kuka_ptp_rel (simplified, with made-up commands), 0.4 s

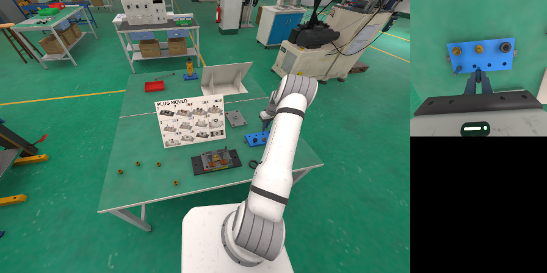R joints 27 55 76 0 48 -35, 644 -301 904, 1 -1 -100, -13 99 -1, 11. Torso joints 574. Base. Camera 1 143 1601, 64 -5 -76, -8 -100 0

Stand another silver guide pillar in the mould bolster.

PTP_REL {A1 -6.08, A2 -9.61, A3 15.04, A4 -0.09, A5 -5.41, A6 6.15}
GRIP(0.0)
